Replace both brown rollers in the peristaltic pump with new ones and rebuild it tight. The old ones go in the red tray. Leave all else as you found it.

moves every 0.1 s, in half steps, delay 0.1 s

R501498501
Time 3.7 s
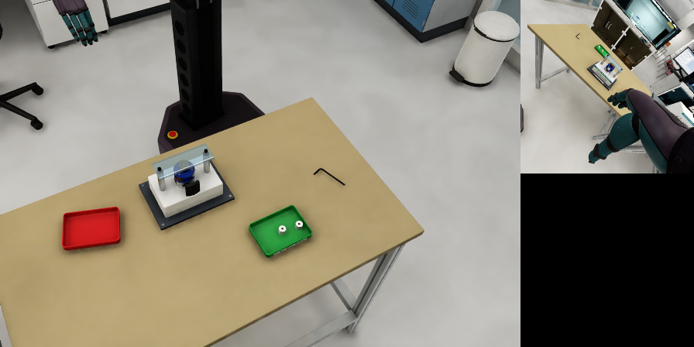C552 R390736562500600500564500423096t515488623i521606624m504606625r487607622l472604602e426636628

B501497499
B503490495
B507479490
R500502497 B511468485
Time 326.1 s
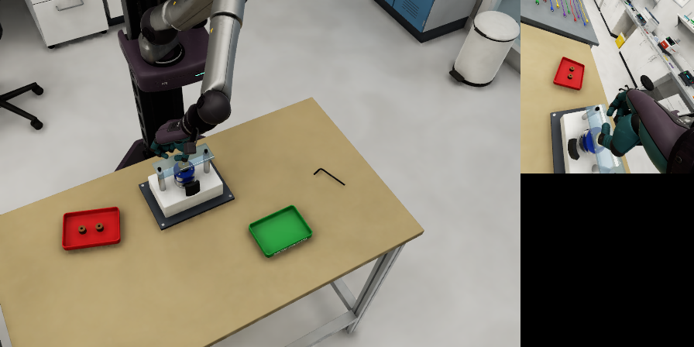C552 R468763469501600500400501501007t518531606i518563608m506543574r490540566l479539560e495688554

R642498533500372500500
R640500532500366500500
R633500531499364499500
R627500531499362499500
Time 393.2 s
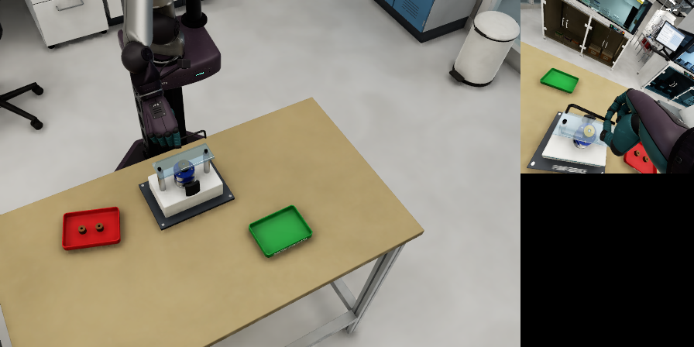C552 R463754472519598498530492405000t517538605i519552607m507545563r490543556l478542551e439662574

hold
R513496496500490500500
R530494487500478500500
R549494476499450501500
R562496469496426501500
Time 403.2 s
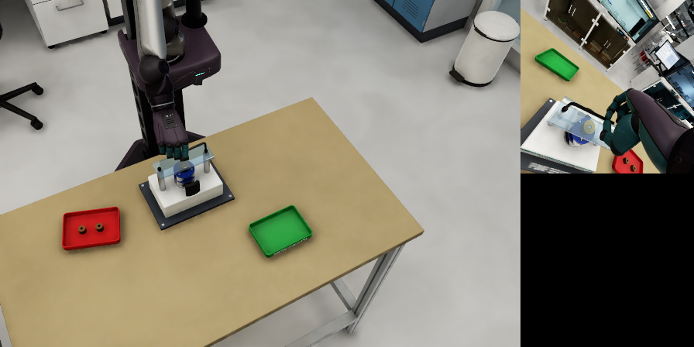C552 R463765471498599486536488407000t518538605i520552607m507545563r490543556l478542551e441662571

R492498523500528500500
R493498521500526500500
R493500521500524500500
R493500518500524500500
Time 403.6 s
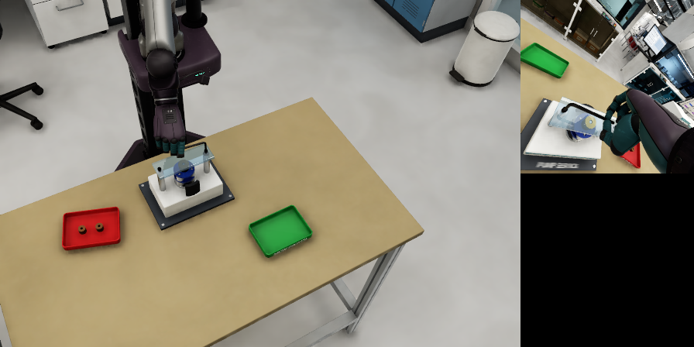C552 R462765474496599487520488403000t518538605i520552607m507545563r490543556l478542551e447662576

R494502520500524500500e537502523
R494502520500526500500e541502524
R494500520499522501500
hold
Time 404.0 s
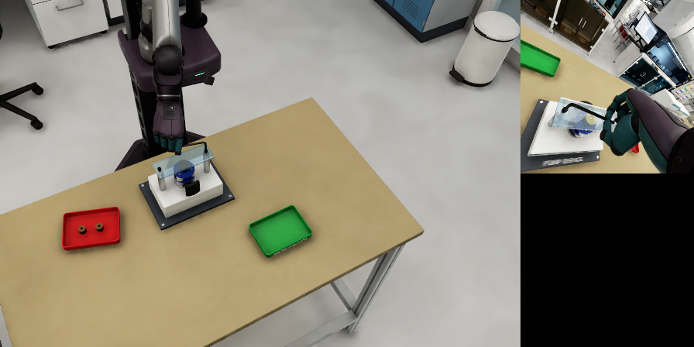C552 R461765476495599487507488401000t518539605i520552607m507545563r490543556l478542551e453662579

R497498508499508501500
hold
hold
R499502504501500501500
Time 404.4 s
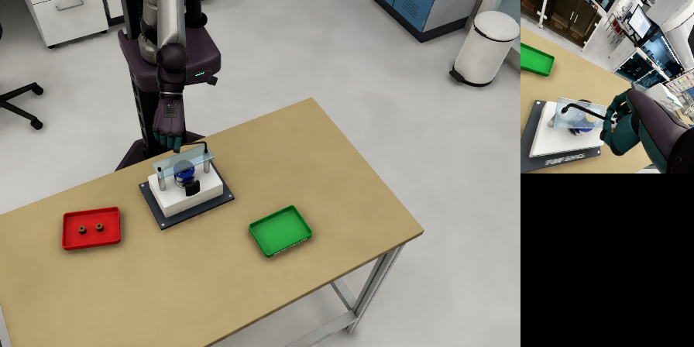C552 R461765477494599487502487401000t518539605i520552607m507545563r490543556l478542551e455662580

hold
hold
hold
R499502499500492500500
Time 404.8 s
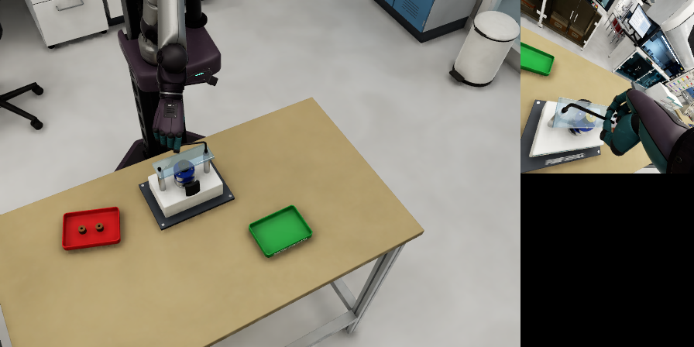C552 R461765477494599487502487401000t518539605i520552607m507545563r490543556l478542551e455662580

R500502494500484500500
R501502490500478500500
R501498487500478500500
R501496490499482501500
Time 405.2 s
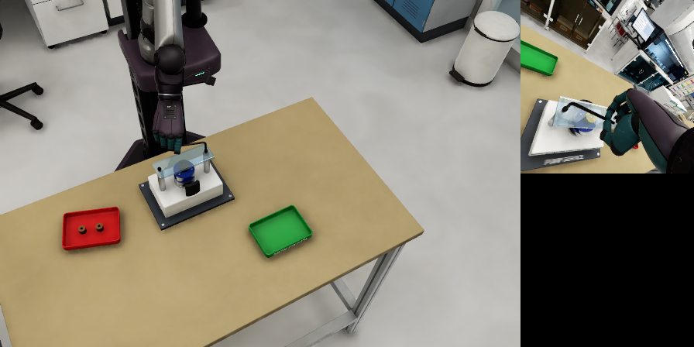C552 R461765476495599487510488401000t518538605i520552607m507545563r490543556l478542551e450662577

R501496493
hold
hold
hold
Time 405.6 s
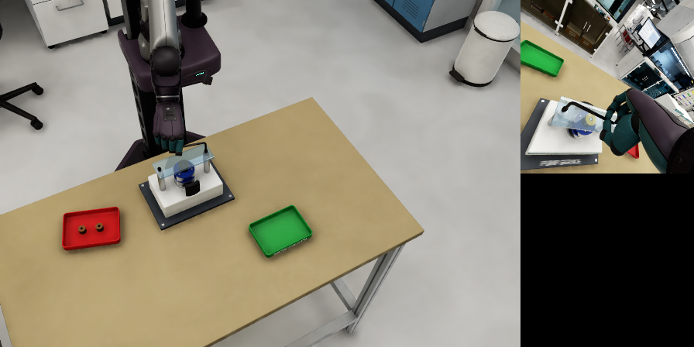C552 R462765475495599486516487402000t518538605i520552607m507545563r490543556l478542551e448662576

hold
R499502507501508499500
R497502511501516499500
R497502517500520500500
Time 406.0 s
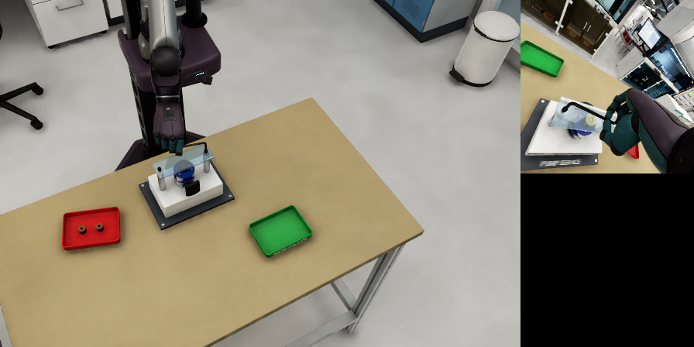C552 R461765475495599487514488402000t518538605i520552607m507545563r490543556l478542551e449662577

R496500518500524500500e535502521
R497500523500530500500e541504527
R496500527500536500500e550506530
R497500531500542503500e561510535
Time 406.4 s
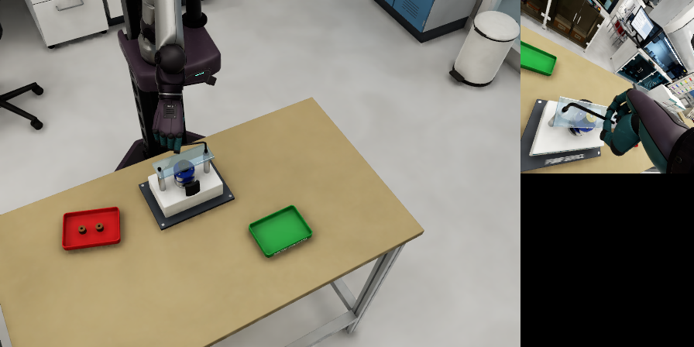C552 R461765478494599488500488401000t518539605i520552607m507545563r490543556l478542551e455662581

R500498534499546501500e569514538
R502498535499548501500
R503498537499550501500
R506498537499550501500
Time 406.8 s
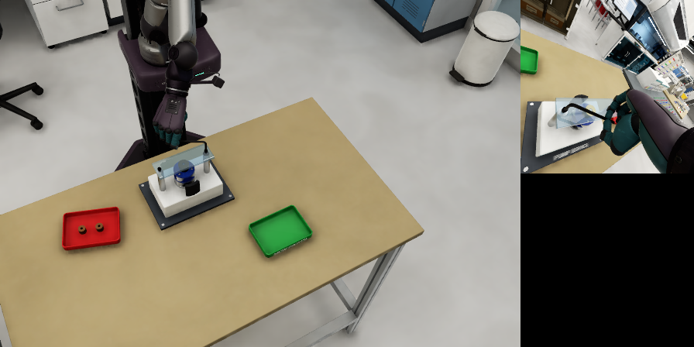C552 R461765482491599490476488404000t518539605i520553607m507545563r490543556l478542551e465664586

R509498537500550500500
R511500537500548500500
R513500538501548501500
R516500535501548501500
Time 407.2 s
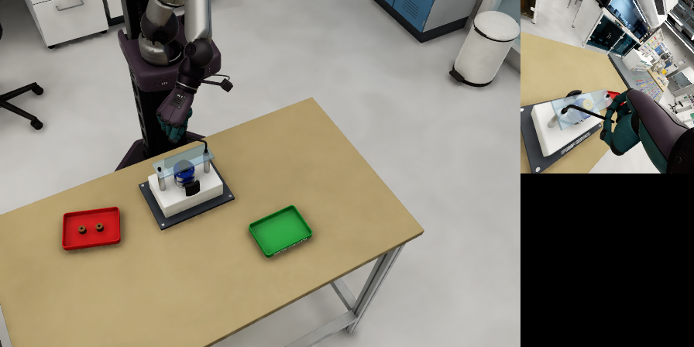C552 R462765488488599492448487415000t518539605i520553607m507545563r490543556l478542551e475668591

R517500534501548501500
R520502534500548500500
R521502532500548500500
R524500530500548500500
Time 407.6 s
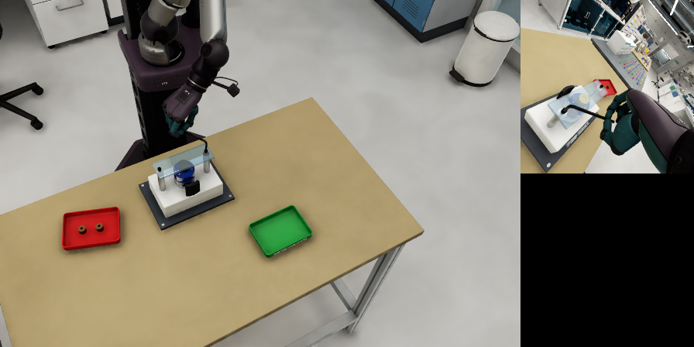C552 R464765492487599495430487430000t518540605i520554607m507545563r490543556l478542551e484673592

R527500530501550501500
R528500528503550500500t503508496
R530502527501548499500
R524502521501536499500
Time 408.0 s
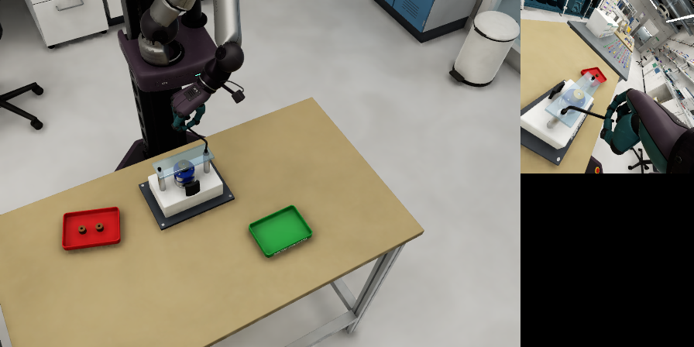C552 R468765496486599499414487451000t518541604i520555608m507545563r490543556l478542551e492677591

hold
R511502511
R507502507
hold
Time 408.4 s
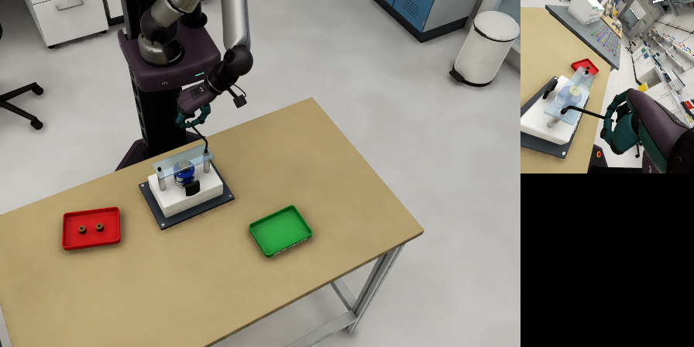C552 R470765497486599501408488462000t518541604i520555608m507545563r490543556l478542551e494679590

Rt502506497i502486491
R501502504500496500500
R494502500500484500500
R486502494497472500500
R482502490494464497500
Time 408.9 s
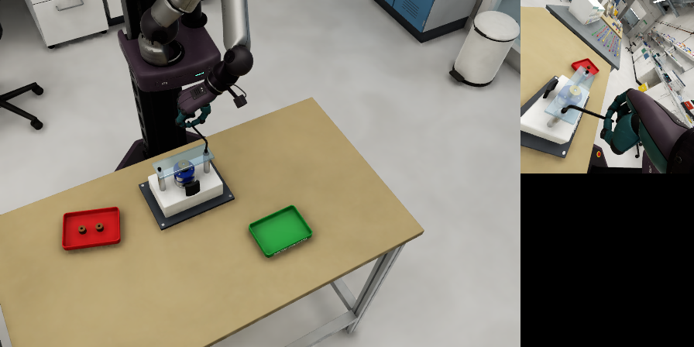C552 R469765497486599501410488459000t518541604i519554608m507545563r490543556l478542551e492678591

R480502489491462494500
R483502486489468492500
R487500487487474487500
R487500490486480486500
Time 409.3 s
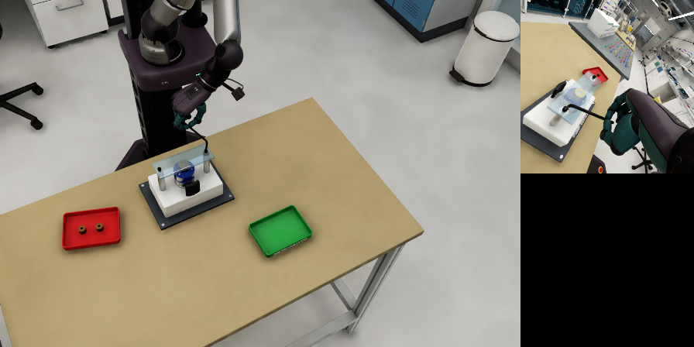C552 R467765495490599494419488442000t518539605i519553607m507545563r490543556l478542551e486674594

R489500492486482486500e458478514
R490500493487484487500e462482510
R494500494490490487500e472488509
R497500500491500489500e489496511
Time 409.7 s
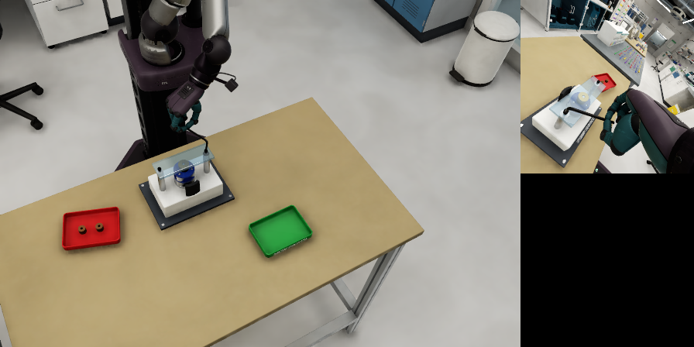C552 R466765494499599486424490435000t518538605i519552607m507545563r490543556l478542551e479671596

R500498503490508490500
R501496504491510492500
R503496503493508493500
hold
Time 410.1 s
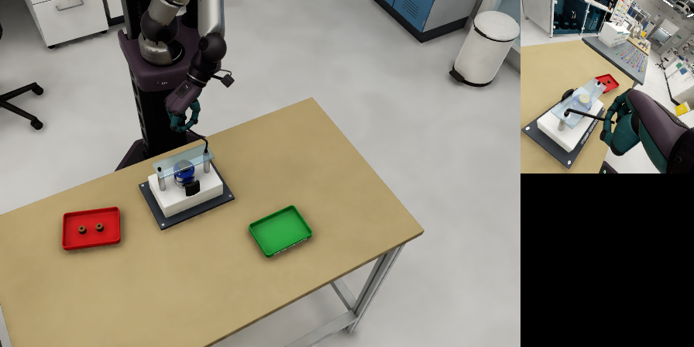C552 R466765494504598481422491438000t517538606i519552607m507545563r490543556l478542551e479671598

hold
Rt504510495
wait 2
R497496500
R497494500
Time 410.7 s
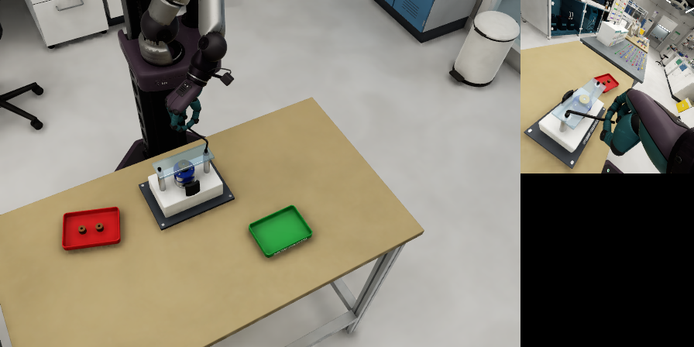C552 R467765494504598480421491439000t517538606i519552607m507545563r490543556l478542551e480671599

R497490500
R497490500t503511495i503488492
Rt502510496i503489493
hold
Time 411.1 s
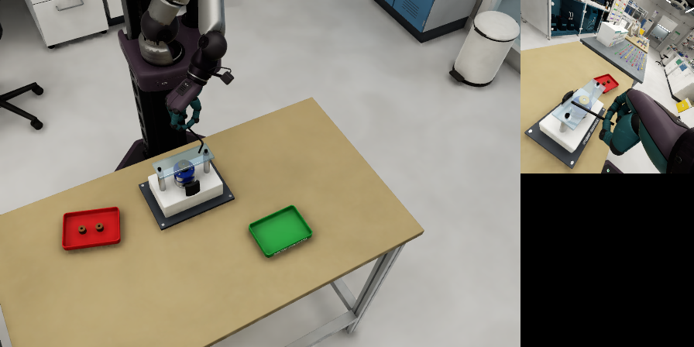C552 R467763494505598480421491439000t519539606i519552607m507545563r490543556l478542551e479671599

hold
hold
R497492500
R497486500
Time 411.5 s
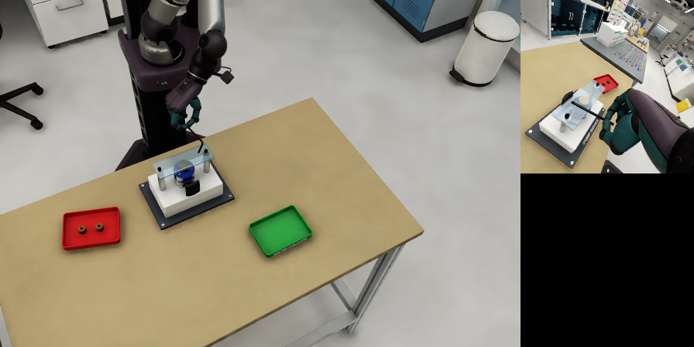C552 R467763494505598480421491439000t519539606i519552608m507545563r490543556l478542551e479671599

R497476500
R496472501
R497478500
hold
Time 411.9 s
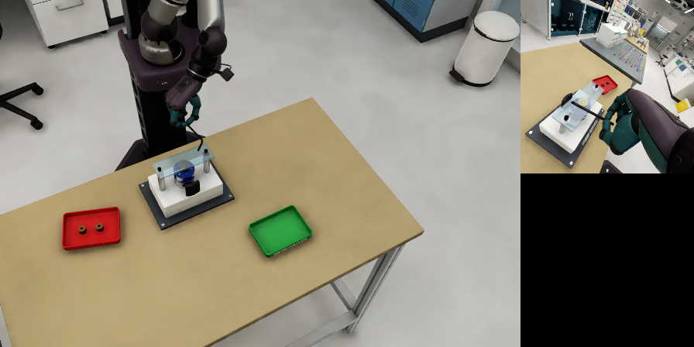C552 R467760494505598480421491439000t519539606i519552608m507545563r490543556l478542551e476670601

hold
R497498500
hold
hold
Rt501509496i503489492
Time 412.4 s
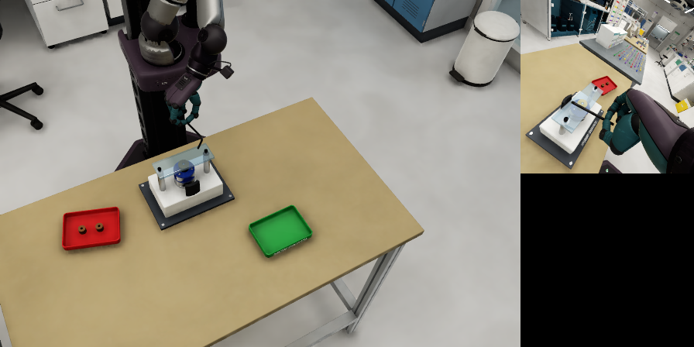C552 R467759494505598480421491439000t519539606i519552608m507545563r490543556l478542551e476670601

Rt501508496
Rt500507497i502490493
Ri502491493
Rt501506497
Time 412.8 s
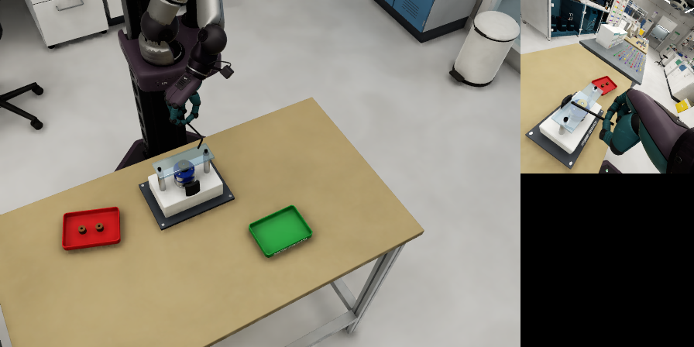C552 R467759494505598480421491439000t519539606i519552608m507545563r490543556l478542551e476670601

hold
Rt501506498
Ri501492494
Rt500503499i501494495
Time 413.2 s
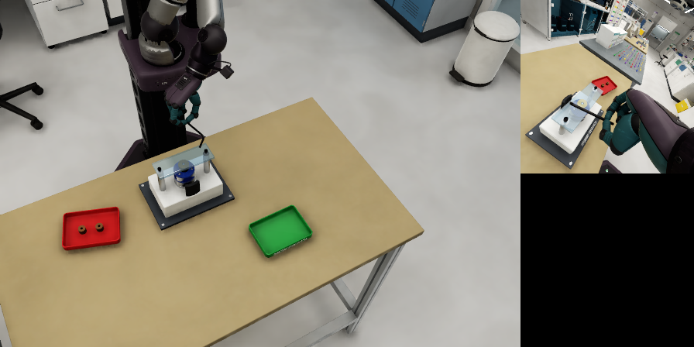C552 R467759494505598480421491439000t519538606i520552608m507545563r490543556l478542551e476670601

Rt500501500i500496497m500500502r500499501l501500502
Rm500499503r500498502l501499503
Rt500502499m500499504r500499503
R493494496511502491500
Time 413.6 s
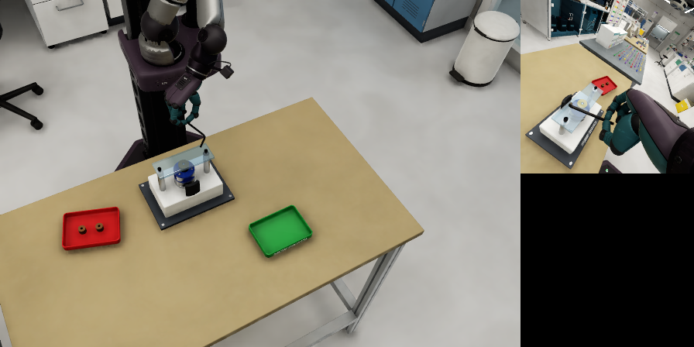C552 R467759494505598480421491439000t519538606i520552608m507544565r490542558l479541553e476670601

R482484487531508474500
R473480482545510463500
R469482477549512456500
R473488482547510459500
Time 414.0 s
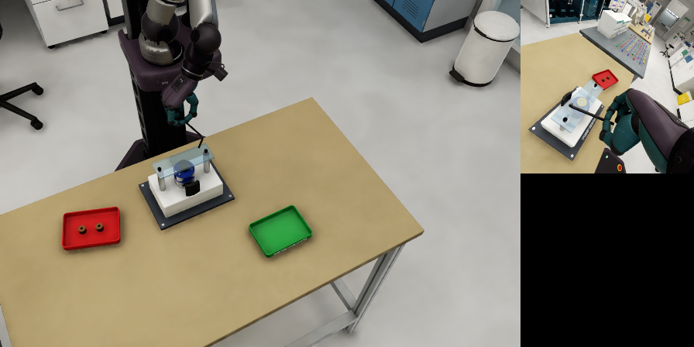C552 R465757492517599496419511443000t518538606i520552608m507544567r490542559l479541554e462664589

R476490485542508460500e501500428
R476496485544510456500e544516419
R474500483548510449500e569530394
R473504479552512442500e575546363
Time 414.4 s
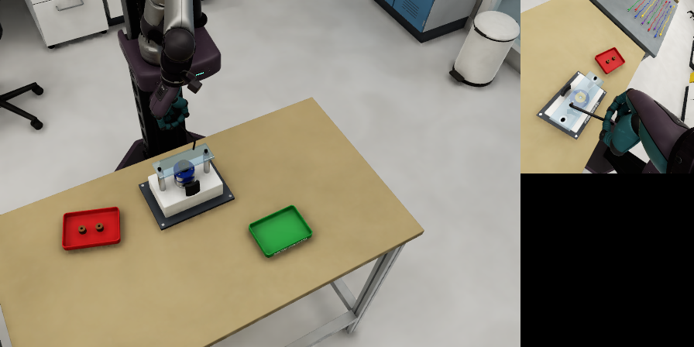C552 R462756491539590519422543455000t518538606i520552608m507544567r490542559l479541554e466665577

R472506477554512435500e550554339
R469510477555514431500e512560326
R466512480555516425500e474566322
R465516482558516416500e441576318
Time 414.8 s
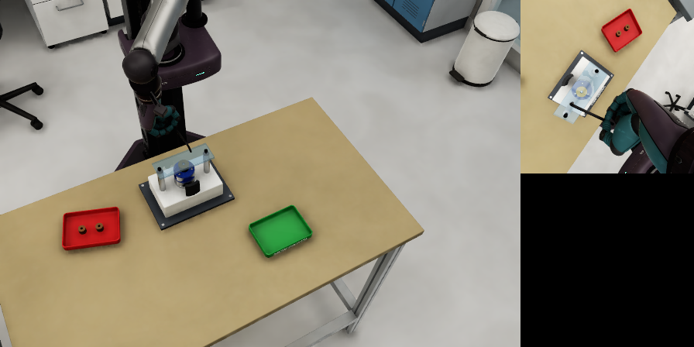C552 R459756488568563539441578478000t518538606i520552608m507544567r490542559l479541554e471674551

R465522485559518409500e412584325
R467528485558518405500e381586342
R472534486556518406500e344578373
R477538489549518411500e314566409
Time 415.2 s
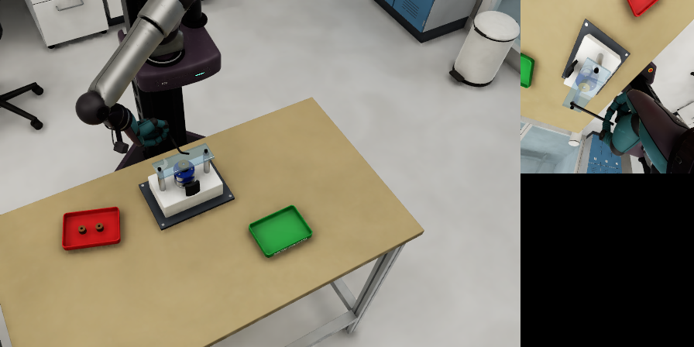C552 R455758485590510543484598511000t519538606i520552608m507544567r490542559l479541554e455687525

R484538493544516416500e299564438
R493540496534514429500e316566458
R499544496524510445500e357570468
R503540497515508465500e407558478
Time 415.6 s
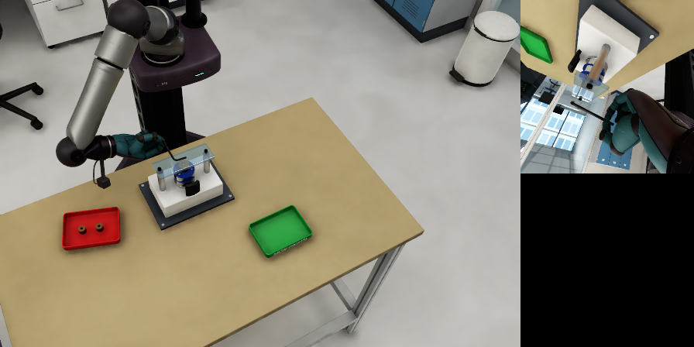C552 R453762483586460532529590533000t519538606i520552608m507544567r490542559l479541554e426697516

R504528499
hold
hold
hold
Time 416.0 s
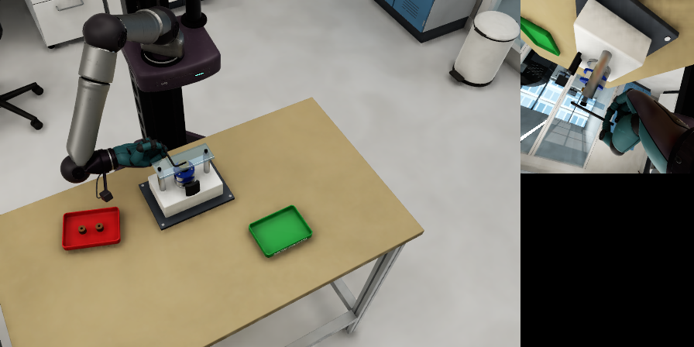C552 R453766482581449528540584537000t519538606i520552608m507544567r490542559l479541554e420702514

hold
hold
hold
R501498504
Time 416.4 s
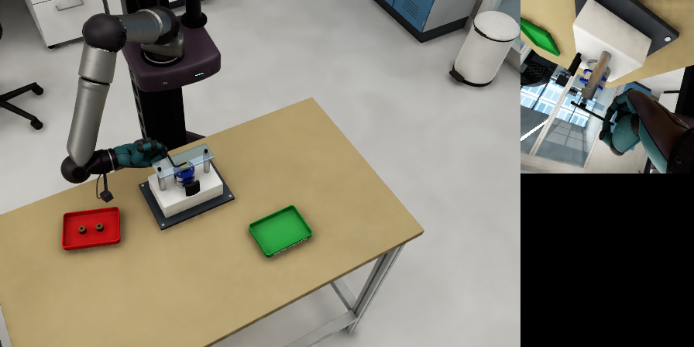C552 R453767482581449527540584537000t519538606i520552608m507544567r490542559l479541554e420702514

hold
hold
hold
R501502501493500504500e489496506
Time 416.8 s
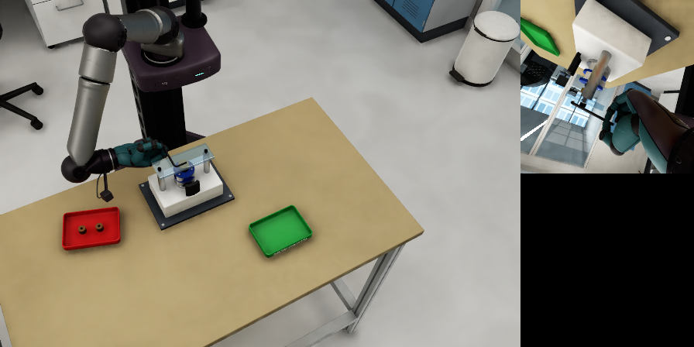C552 R453766483582449527540584537000t519538606i520552608m507544567r490542559l479541554e420701514

R501506501486502509500e477488514
R500508503479504510500e469482523
R500508503479504510500e468482524
R500512503480504509500
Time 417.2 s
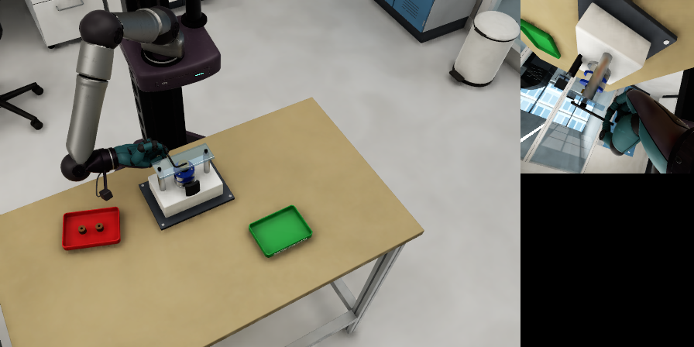C552 R453768483584454530537588530000t519538606i520552608m507544567r490542559l479541554e416699517

R501516501i500497498m500500501r500499501l500500501
R501514501490502504500t500501500i500499499r500500501
Rt500499500i500501500m500500499r500501500l500500499
Rt500496500i500503500m500500499r500501499l500500499
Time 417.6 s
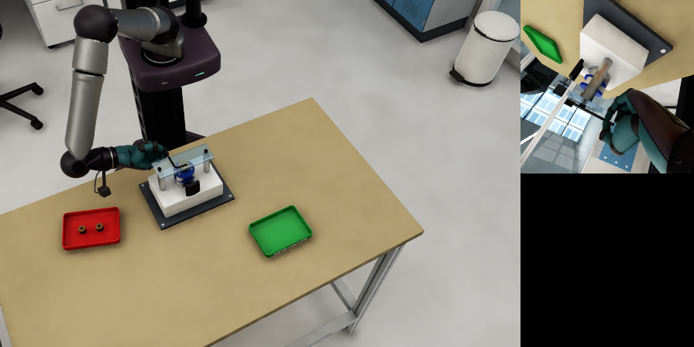C552 R454770483585459532535591523000t519538606i519552608m507544568r490542560l478541555e414699518

Rt500494501i500505500r500500499
Rt500493501i499510500m500500504r500500502l501499502
Rt499497500m500500505l501498503
Rm500500505r500500502
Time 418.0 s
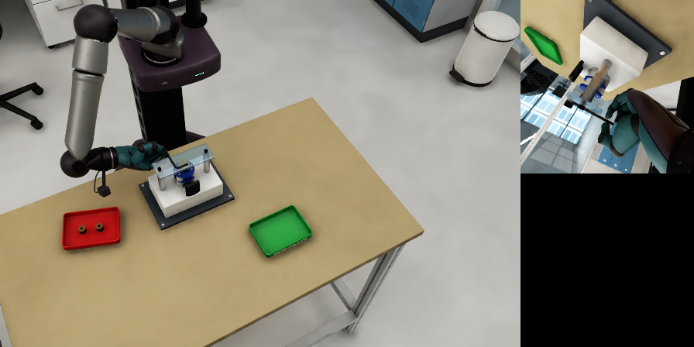C552 R454771483586460532535591522006t518531607i519560608m507544569r490542561l479540555e414698518

Ri499501500m500500504r500500502l500499502
Rl500500502
Rr500500502
Rl500500502
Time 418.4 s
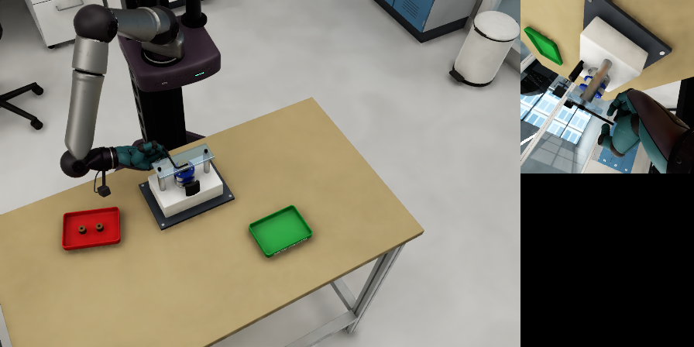C552 R454771483586460532534591522007t518531606i518563608m507544574r490542564l479539558e414698518

Rr500499501
Rr500499501l500501501
hold
R494502500r500499501
R486504497500500503500
R479504493492498517500r500499501
R480500492477494540500
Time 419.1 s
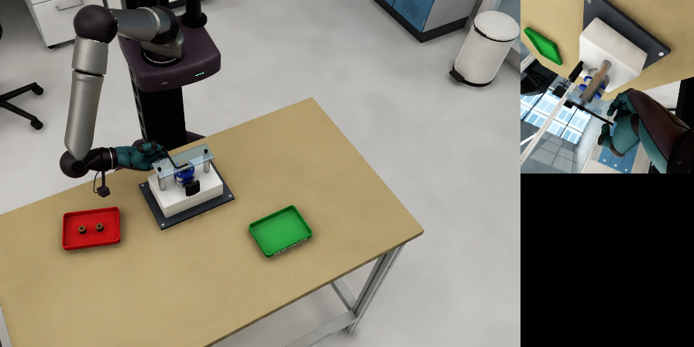C552 R452771482587462533532592521007t518531606i518563608m507544574r490540566l478539559e414699518

R484492493463490560500
R489486494456488569500
R491484494459490561500
hold
